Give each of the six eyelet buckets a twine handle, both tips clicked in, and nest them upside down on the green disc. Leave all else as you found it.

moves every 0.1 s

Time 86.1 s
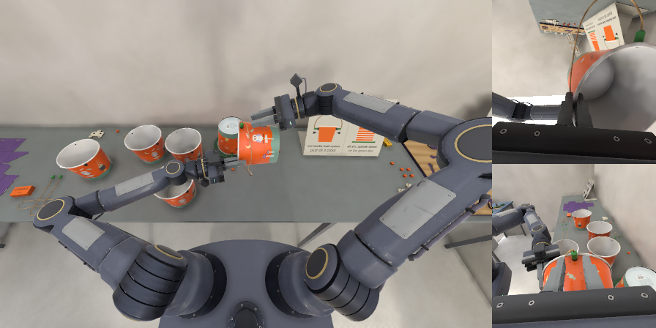C554 R506596361406535500500500600026e599555295 L501623341597503525475499597004e376620289 E500554

hold
hold
hold
hold
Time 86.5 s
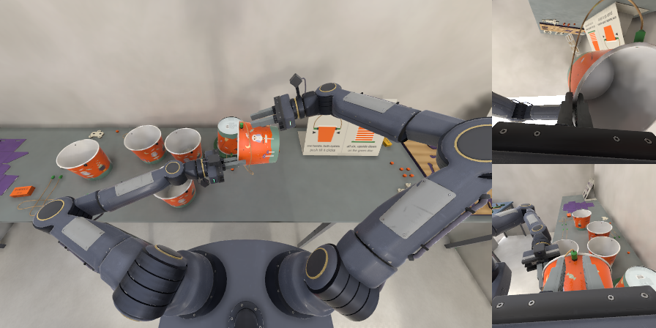C554 R506596361406535500500500600026e598555295 L501623341597503525475499597004e375620289 E500554

hold
hold
hold
hold
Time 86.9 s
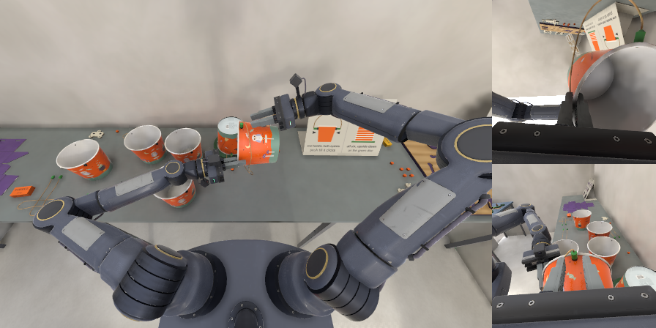C554 R506596361406535500500500600026e598555295 L501623341597503525475499597004e375620289 E500554

hold
hold
hold
hold
R490504498500500501500
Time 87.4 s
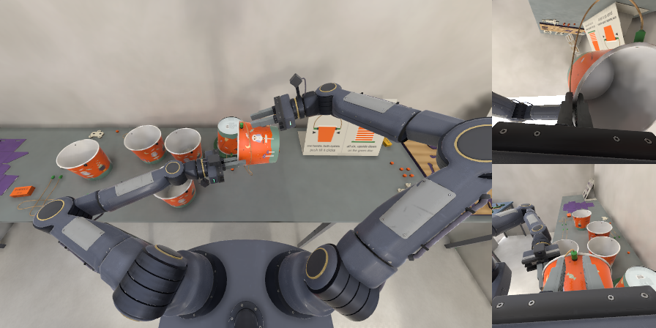C554 R506596361406535500500500600026e598555295 L501623341597503525475499597004e375620289 E500554

R480509498500500502500
R476510498
R479508498
R487504498
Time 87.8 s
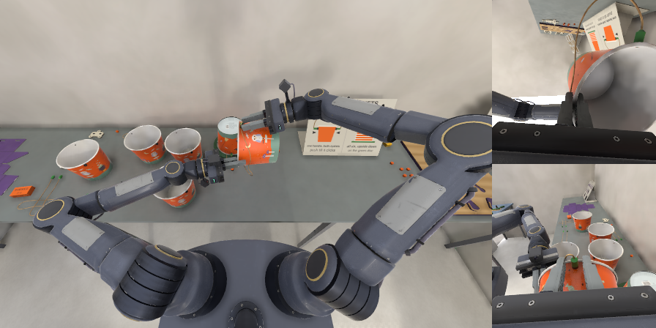C554 R497599361406533499499500600026e596558300 L501623341597503525475499597004e375620289 E500554

hold
hold
R501499499501501500474
hold
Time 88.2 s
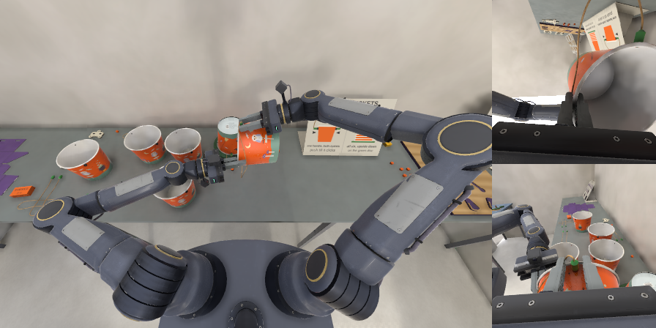C554 R496600361406533500500500600026e596558300 L501623341597503525475499597004e375620289 E500554

R500499499500500500500
hold
hold
hold
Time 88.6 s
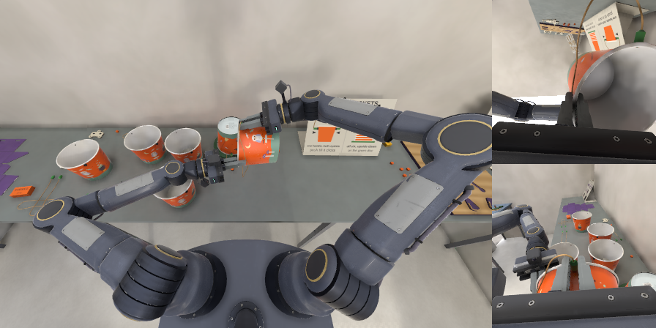C554 R496600361406533500500500600011e596558300 L501623341597503525475499597004e375620289 E500554

hold
hold
hold
hold
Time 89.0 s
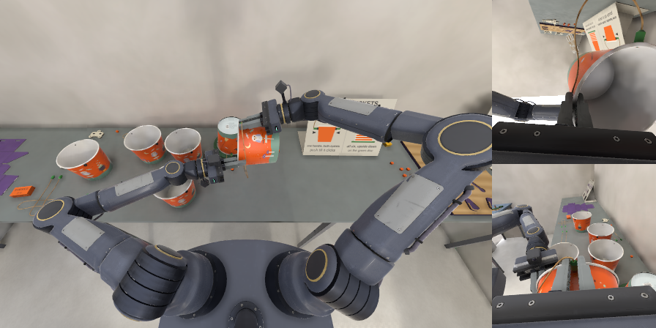C554 R496600361406533500500500600011e596558300 L501623341597503525475499597004e375620289 E500554

L500499499500500500532
hold
hold
hold
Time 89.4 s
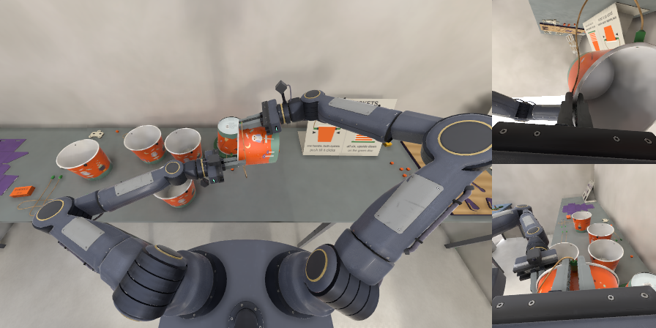C554 R496600361406533500500500600011e596558300 L501623341597504525475499597006e375620289 E500554

hold
hold
hold
hold
L499500499
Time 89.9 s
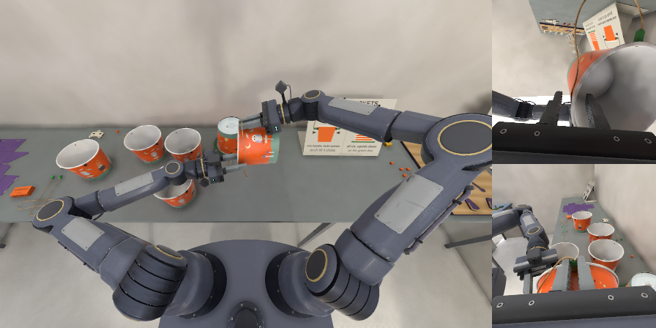C554 R496600361406533500500500600011e596558300 L501623341597503525475499597036e375620289 E500554

L484500495
R501500499 L464500491
R503503497501496495500 L458502492499500505500
R506508495501491489500 L468506496499501511500
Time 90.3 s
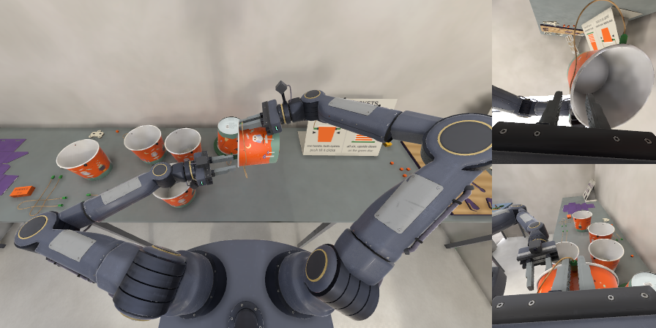C554 R496600361406535498498500600011e595557300 L489623339597506525475499597036e371619277 E500554

R510511495501487486500 L478509501498502516500
R511512495501486485500 L482511503497503519500
R511511494502486485500 L484512503497503520500
R510511494503487485500 L483513504498503520500
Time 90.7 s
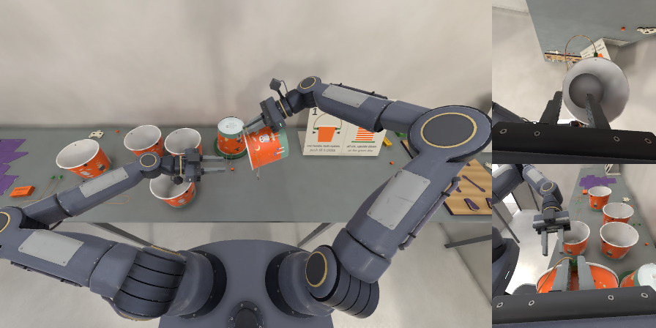C554 R500605359417553482479500598011e589556304 L481628340593531521479496598036e371598274 E500554

R510511495504487486500 L483513504498502520500
R510511496505486487500 L483512505497502520500
R511510496505486487500 L483512504497502520500
R511510496506486487500 L483512504497503520500
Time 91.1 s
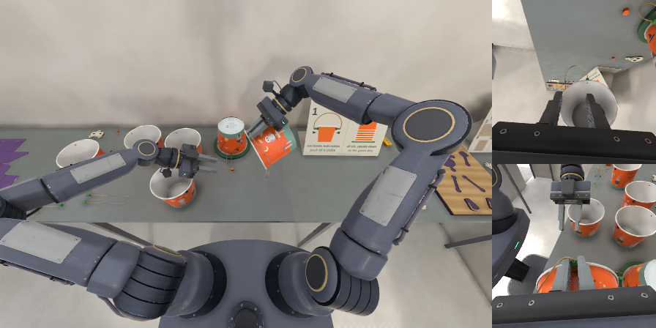C554 R504610357433569472461500592011e583556307 L474634342581556516484495599036e377579275 E500554

R512510496507486487500 L482511504498503520500
R512510496507486487500 L481511505498502520500
R512510497508487487500 L481511504498502520500
R511510498509487488500 L481511504497502520500
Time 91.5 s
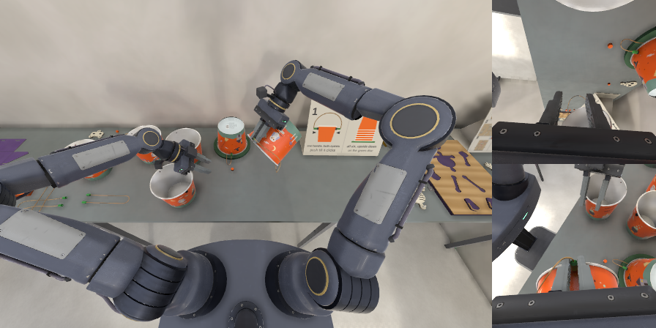C554 R509614356453583468443500582011e578555309 L466639345563577511489494599036e386566278 E500554

R511509498509487488500 L482511504497503520500
R511509498509486489500e493498501 L481510505497503520500
R512509498510486489500 L480510505498502521500
R511509499511487490500 L480510504498502520500
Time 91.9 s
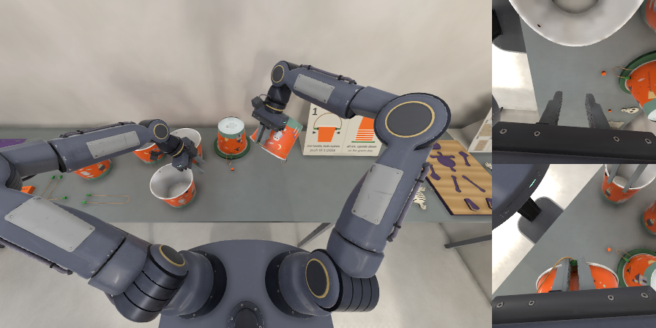C554 R514619356473592473428500570011e575553309 L458643347539592506494496600036e394558283 E500554

R511509499511487491500 L481509504498502520500
R511509499511487491500 L480509504497502520500
R511508500512486491500 L480508504497502520500
R510508500513486492500 L481508504498502519500
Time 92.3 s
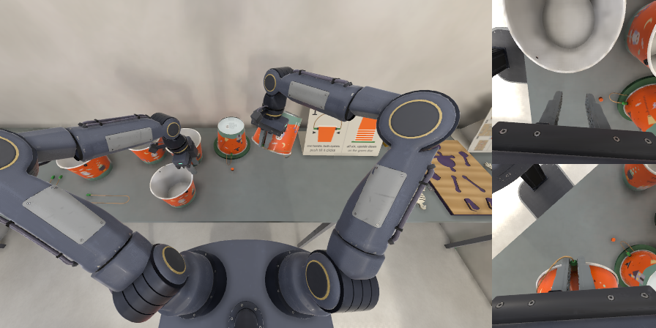C554 R518622356490598484416500555011e573550306 L449647349512599501498499600036e401556290 E500554

R510508500513486493500 L487505503499502514500
R509508500513487493500
R509507501513487494500 L499500499
R509507501514486495500
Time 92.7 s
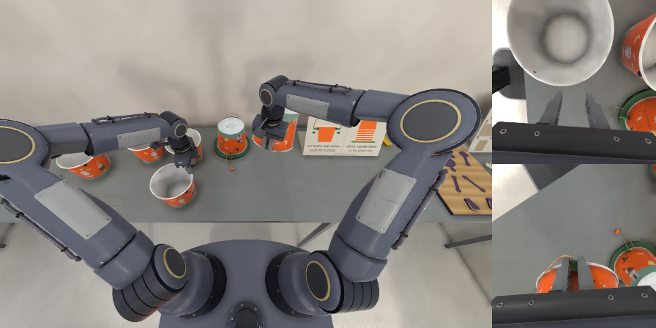C554 R521626357501600502407500537011e574547301 L446649350500600500500500600036e404555293 E500554

R509507501514486496500
R509507501514487496500
R508507501514487497500
R508507501514487497500
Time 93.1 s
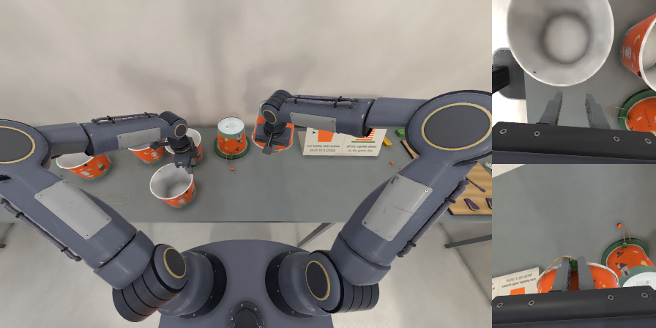C554 R525629358504597522402500518011e576543295 L446649350500600500500500600036e404555293 E500554

R507506501515487498500e509495485
R507506500514487499500
R505504499510491499500
R502501499
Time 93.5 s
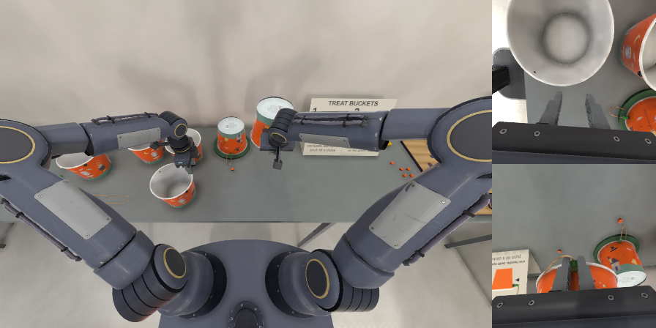C554 R527632358501592540400500501011e579541289 L446649350500600500500500600036e404555293 E500554

R500499500501499500500 L500499499
hold
hold
hold
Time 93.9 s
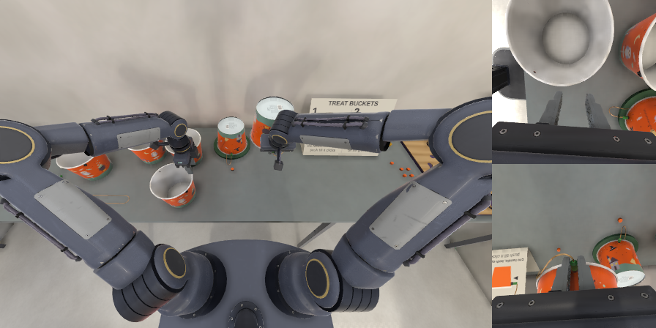C554 R527632359500592540400500501011e579541289 L446649350500600500500500600036e404555293 E500554

hold
hold
hold
hold
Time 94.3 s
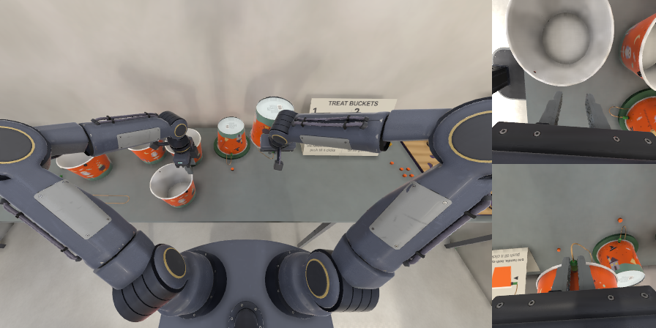C554 R527632359500592540400500501011e579541289 L446649350500600500500500600036e404555293 E500554

hold
hold
hold
hold
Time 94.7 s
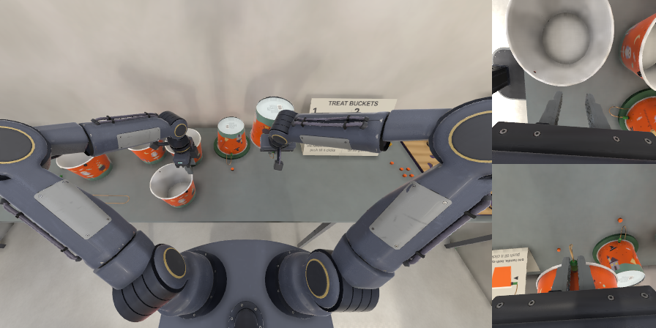C554 R527632359500592540400500501011e579541289 L446649350500600500500500600036e404555293 E500554

hold
R486507514
R472516529
R463522538
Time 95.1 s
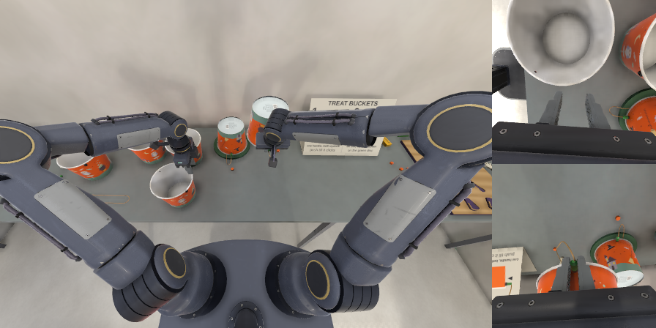C554 R522635365500592540400500501011e575544298 L446649350500600500500500600036e404555294 E500554

R464520538500500500500
R467519537
R470518539
R476517544
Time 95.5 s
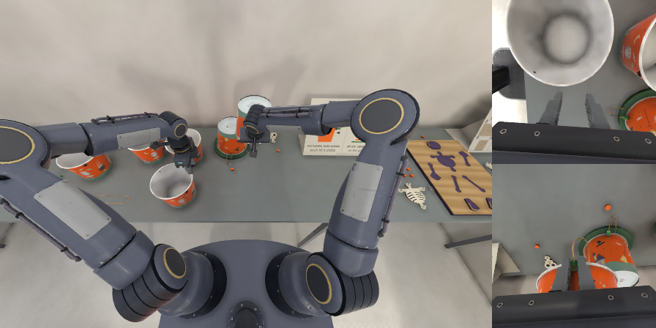C554 R508644380501592539400501501011e564555314 L446649350500600500500500600036e404555293 E500554

R482514547e479534532
R483511542
R479508534
R469504520
